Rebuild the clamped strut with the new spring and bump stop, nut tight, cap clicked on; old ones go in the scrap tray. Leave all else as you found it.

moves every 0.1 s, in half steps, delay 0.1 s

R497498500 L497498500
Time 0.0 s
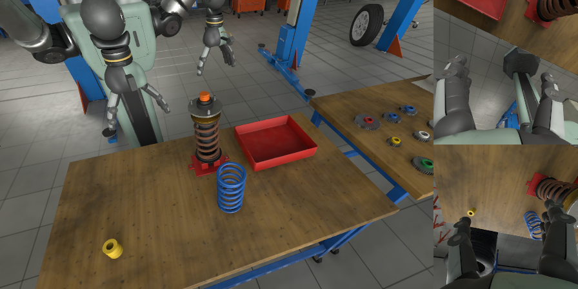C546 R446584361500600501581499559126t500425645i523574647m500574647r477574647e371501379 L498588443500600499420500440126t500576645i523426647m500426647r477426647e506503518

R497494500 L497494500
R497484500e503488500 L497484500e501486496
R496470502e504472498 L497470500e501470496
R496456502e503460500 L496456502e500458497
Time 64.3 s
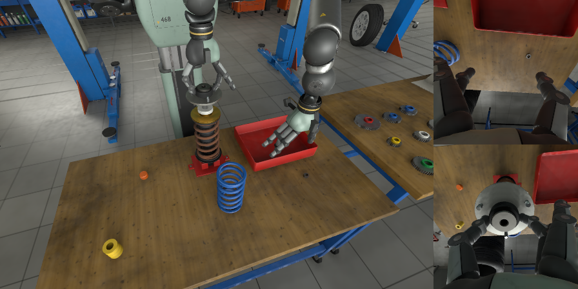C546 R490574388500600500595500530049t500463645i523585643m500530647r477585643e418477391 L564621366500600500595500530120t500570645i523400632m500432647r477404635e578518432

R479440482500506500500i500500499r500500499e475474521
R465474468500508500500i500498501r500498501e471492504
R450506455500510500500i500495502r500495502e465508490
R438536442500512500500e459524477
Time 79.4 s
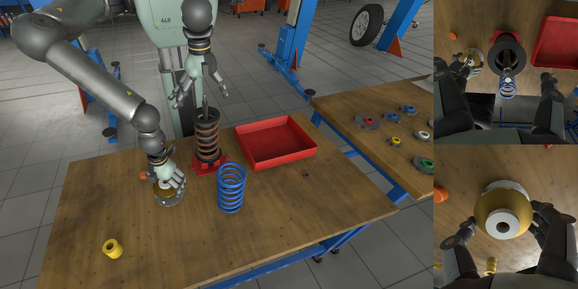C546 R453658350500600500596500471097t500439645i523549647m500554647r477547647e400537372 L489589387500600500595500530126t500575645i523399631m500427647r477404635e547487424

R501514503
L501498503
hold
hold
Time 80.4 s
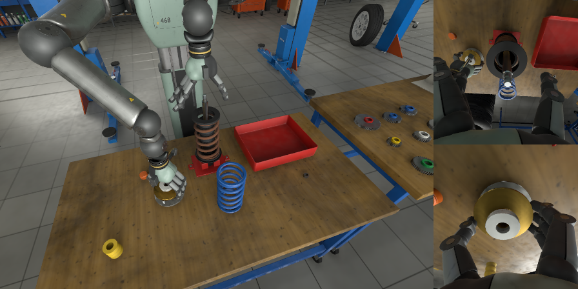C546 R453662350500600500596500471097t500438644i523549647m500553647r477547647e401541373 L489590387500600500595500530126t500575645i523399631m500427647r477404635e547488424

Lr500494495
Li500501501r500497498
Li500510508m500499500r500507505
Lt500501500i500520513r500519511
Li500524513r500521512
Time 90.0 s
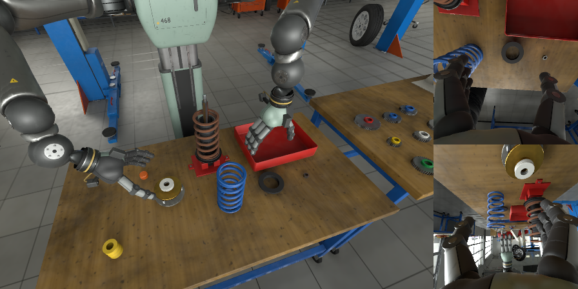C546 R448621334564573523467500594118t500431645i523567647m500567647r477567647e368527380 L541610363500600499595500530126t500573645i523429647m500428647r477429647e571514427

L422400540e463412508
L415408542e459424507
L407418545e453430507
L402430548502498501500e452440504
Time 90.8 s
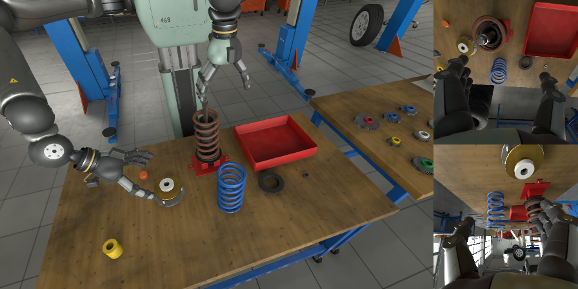C546 R448621334564573523467500594118t500431645i523567647m500567647r477567647e368527380 L502575381500600500595500531126t500573645i523429647m500428647r477429647e554482431

L445522529
L473558516
L493584508
L501582504
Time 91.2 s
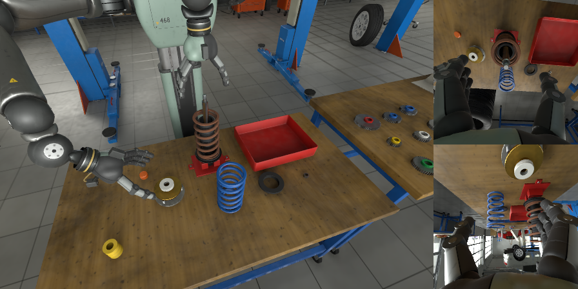C546 R448621334564573523467500594118t500431645i523567647m500567647r477567647e368527380 L489582387500600500595500531126t500573645i523429647m500428647r477429647e548486426

L501556503
L501530503
hold
L501500504
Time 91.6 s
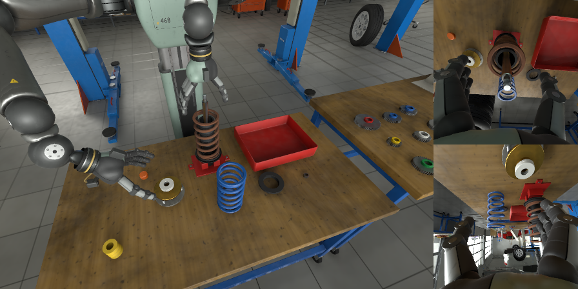C546 R448621334564573523467500594118t500431645i523567647m500567647r477567647e368527380 L489593387500600500595500531126t500573645i523429647m500428647r477429647e548491423

hold
hold
L502512501499500502500t500497500i500503500m500504500r500504500
L502526501499500504500t500496500i500505500m500505500r500505500
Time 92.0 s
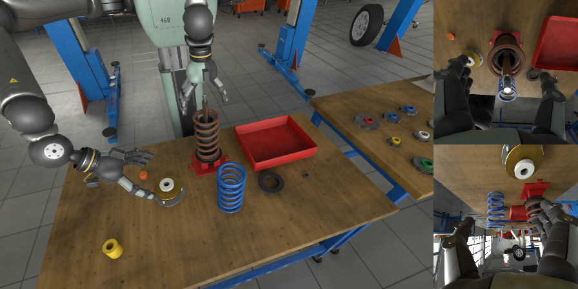C546 R448621334564573523467500594118t500431645i523567647m500567647r477567647e368527380 L489593387500600500595500531126t500573645i523429647m500429647r477429647e548492422

L503542503498500506500t500496500
L503552503498500506500t500499500i500499500m500501500r500501500
L503546503t500496501i500501501m500502501r500502501
L503532503t500499500i500501500m500501500r500501500
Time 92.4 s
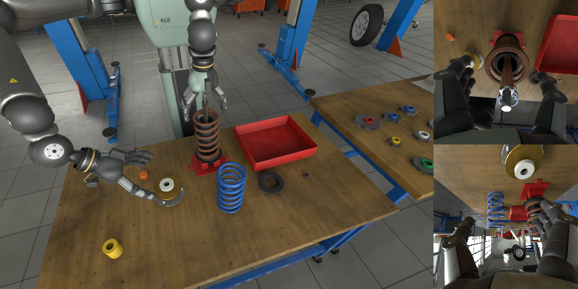C546 R448621334564573523467500594118t500431645i523567647m500567647r477567647e368527380 L489601387496600499595504530118t500569646i523433647m500433647r477434647e550497421

L501516503i500501500
Lt500497501i500502500m500503500r500503500
Lt500501500i500499500m500499500r500499500
Lt500500499i500500499
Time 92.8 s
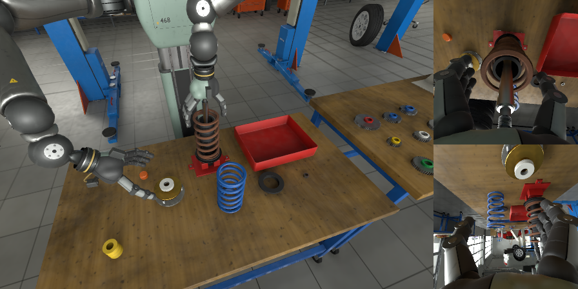C546 R448621334564573523467500594118t500431645i523567647m500567647r477567647e368527380 L489606387496600499595504531114t500567646i523434647m500436647r477436647e550500419

L501498503m500501500r500501500
L499498502t500496499i500504500m500506500r500506500
Lt500493500i500507500m500509500r500509500
Lt500490500i500510500m500510500r500510500
L501498503t500491500i500511500m500511500r500511500
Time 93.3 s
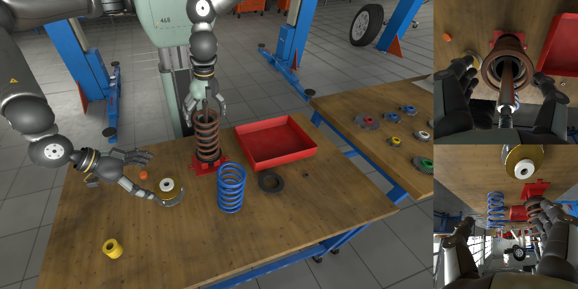C546 R448621334564573523467500594118t500431645i523567647m500567647r477567647e368527380 L489606387496600499595504531104t500563645i523439647m500441647r477441647e550500419

Lt500492500i500511500m500511500r500511500
Lt500499500i500511500m500511500r500511500
Lt500507500i500511500m500499500r500511500
Li500511500r500511500
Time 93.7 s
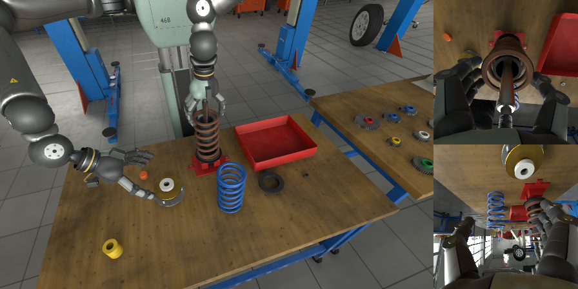C546 R448621334564573523467500594118t500431645i523567647m500567647r477567647e368527380 L489606386496600499595504531092t500559645i523452647m500449647r477454647e550500419

Li500512500r500499500
Lt500485500i500504500m500505500r500503499
Lt500462498i500513499m500517500r500514498
Lt500444490i500524496m500527498r500525496
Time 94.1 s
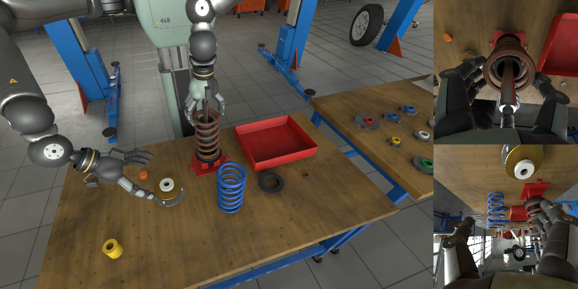C546 R448621334564573523467500594118t500431645i523567647m500567647r477567647e368527380 L489606386496600499595504531089t500558645i523457647m500451647r477457647e550500419

Lt500443486i500531493m500529496r500531494
Lt500442484i500535492m500533495r500534493
Lr500535492
hold
hold
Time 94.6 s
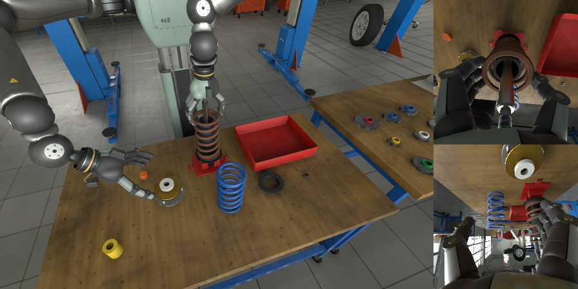C546 R448621334564573523467500594118t500431645i523567647m500567647r477567647e368527380 L489606387496600499595504531087t500555645i523458647m500451647r477456647e550500419

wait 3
L501492503
L501486503
L499478502
L499472502
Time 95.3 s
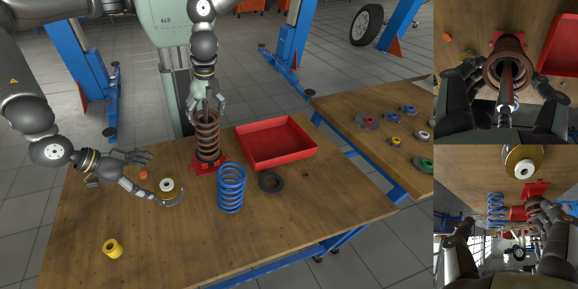C546 R448621334564573523467500594118t500431645i523567647m500567647r477567647e368527380 L489605387496600499595504531086t500555645i523459647m500452647r477456647e550499420

L501474503
L501474504
hold
L501488503
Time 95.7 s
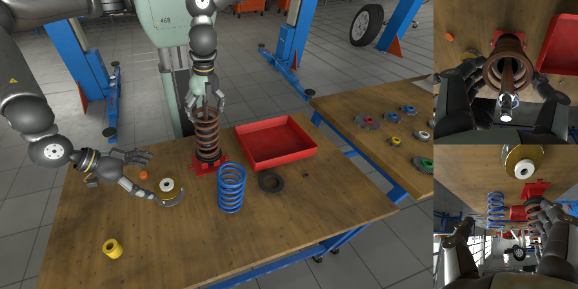C546 R448621334564573523467500594118t500431645i523567647m500567647r477567647e368527380 L489602386496600499595504531086t500555645i523459647m500452647r477456647e551498421

hold
hold
Rt500502500i500498500m500498500r500499500 L502482507
Rt500506500i500495500m500495500r500495500 L501470509
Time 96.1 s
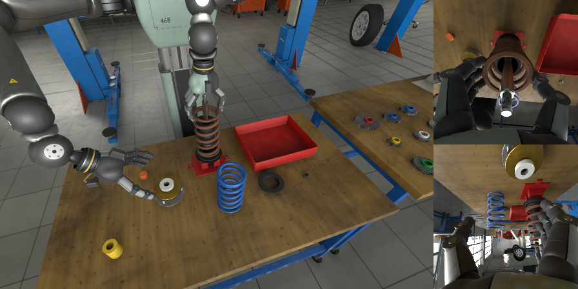C546 R448621334564573523467500594118t500431645i523567647m500567647r477567647e368527380 L489601386496600499595504531086t500555645i523459647m500452647r477456647e551497421

Rt500509500i500492500m500492500r500492500 L502458507
R502496505t500510500i500490500m500490500r500490500 L501452504
R505490515t500508500i500489500m500490500r500490500 L501450503
R510482527t500506500i500495500m500495500r500496500 L501446503
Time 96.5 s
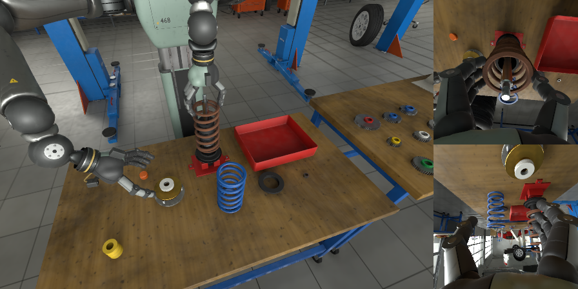C546 R448621334564573523467500594102t500439645i523559647m500559647r477559647e368527380 L489595387496600499595504531086t500555645i523459647m500452647r477456647e552494423

R519470549t500505500i500496500m500496500r500496500 L501430504e498464518
R530456570t500507501i500494500m500493500r500494500 L501412504e495454526
R537442587t500496500i500499500m500499500r500499500 L501390504e492446533
R539438599t500498499i500499500m500501500r500499500 L501376504e488440538
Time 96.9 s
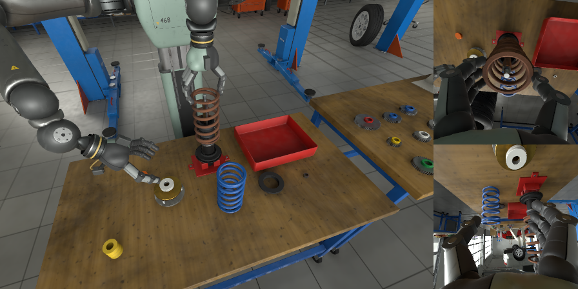C546 R453613346564573522467500594086t500446646i523550647m500550647r477551647e360523385 L489579387496600499595504530086t500555645i523459647m500452647r477456647e552484429

R542438602t500501499m500501500r500499500 L501370503e477424551
R545442601t500520499i500490500m500490500r500489500 L502370501e469422557
R552450599t500503500i500501500m500501500r500501500 L501370503e463426557
R559464597t500498500m500502500r500503500 L501372503e455428560
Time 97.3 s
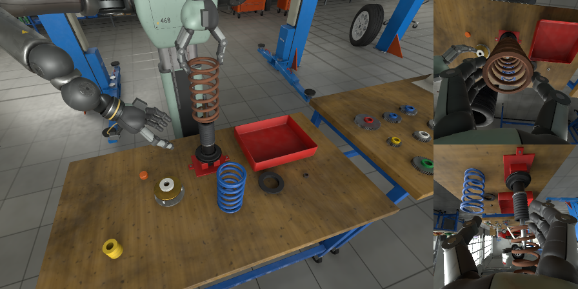C546 R461602365564573522467500594083t500449645i523549647m500549647r477549647e354520389 L489555387496600499595504530086t500555645i523459647m500452647r477456647e548471438

R561490584m500505500 L503384503e455440554
R560514564 L509400505e458452551
R548524538 L528432510e477462551
R529522519 L548460519e508476548
